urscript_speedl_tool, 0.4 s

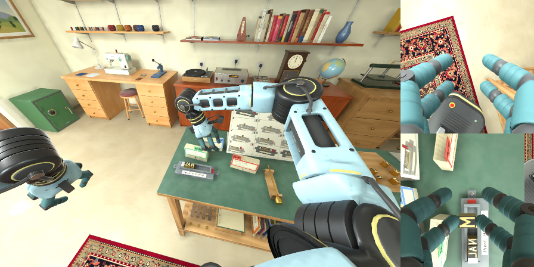R 57 402 399, 46 88 -9, -20 0 -98, 32, tips 19 -24 131, 19 24 131, -19 17 130, -19 -17 130. L -373 359 192, -42 88 22, 47 0 88, 32, tips 19 24 131, 19 -24 131, -19 -24 131, -19 24 131. Base. Head -29 40. Camera 580, 0 64 77, 100 0 0

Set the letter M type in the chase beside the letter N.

speedl(in_tool([-0.003, 0.000, -0.001, 0.00, 0.00, 0.00]), a=5) # right
rq_move(181) # right
set_thumb([0.000, 0.000, 0.000]) # right
set_index([0.000, 0.000, 0.000]) # right
set_middle([0.000, 0.000, 0.000]) # right
set_ring([0.000, 0.000, 0.000]) # right
speedl(in_tool([0.002, 0.000, 0.003, 0.00, 0.01, 0.00]), a=5) # left
rq_move(183) # left
set_thumb([0.000, 0.000, 0.000]) # left
set_index([0.000, 0.000, 0.000]) # left
set_middle([0.000, 0.000, 0.000]) # left
set_ring([0.000, 0.000, 0.000]) # left
set_base([0.000, -0.001, 0.000])
set_head([0.00, 0.00])
